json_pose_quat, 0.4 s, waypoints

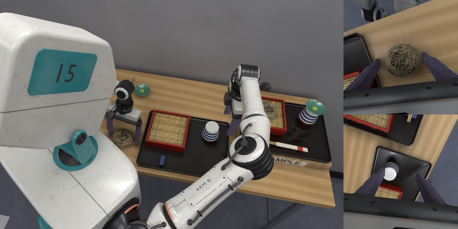R 582 -145 1020, 0 0 -100, -73 -68 0, 86. L 312 180 842, -24 -10 -97, -39 92 0, 116. Base. Camera -6 -346 1866, 44 37 -82, 68 -73 4
{"right": {"position": [0.582, -0.145, 1.020], "rotation": [0.000, 0.916, -0.400, -0.002], "gripper": 0.086}, "left": {"position": [0.312, 0.180, 0.842], "rotation": [0.129, 0.197, -0.972, 0.024], "gripper": 0.116}, "base": [0.000, 0.000, 0.000]}

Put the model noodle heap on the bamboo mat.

{"right": {"position": [0.582, -0.146, 1.020], "rotation": [-0.001, 0.917, -0.400, -0.001]}, "left": {"position": [0.312, 0.180, 0.841], "rotation": [0.129, 0.197, -0.971, 0.024], "gripper": 0.073}}
